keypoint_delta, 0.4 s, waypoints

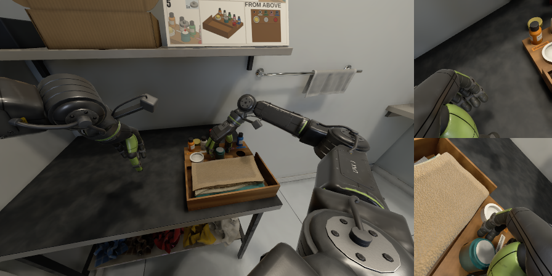R 53 392 446, -1 100 0, -96 -1 -30, 57, tips 15 11 125, 24 82 126, 7 83 126, -10 41 63, -21 39 58. L -192 284 285, 14 99 -10, 32 -14 -94, 46, tips 15 -16 124, 21 -77 125, 4 -78 125, -13 -78 122, -28 -80 109. Base. Head -33 35. Camera 444, 0 58 81, 100 0 0

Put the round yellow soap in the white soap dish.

R500440500t500500500i500500500m500500500r500499503l500500502 L500500500499500504502499495t500500500i500499499m500500500r500500500l500501500 B500500500 E501500
